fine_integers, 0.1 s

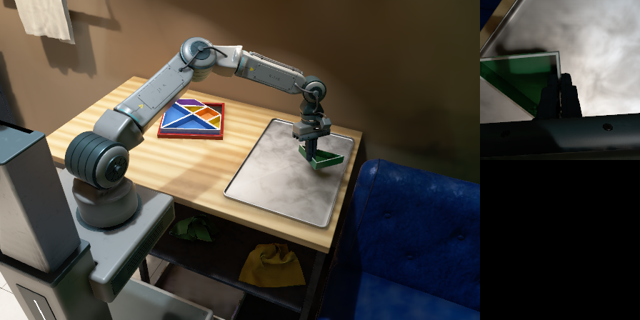R 528 -425 76, -16 -18 -97, -72 70 -1, 3. Base. Camera -472 -555 834, 73 27 -63, 38 -92 4
52771,-42507,7619,11377,-26871,1453,265,0,0,0

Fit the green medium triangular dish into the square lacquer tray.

53456,-41331,9906,12321,-26485,1565,0,3,0,-2
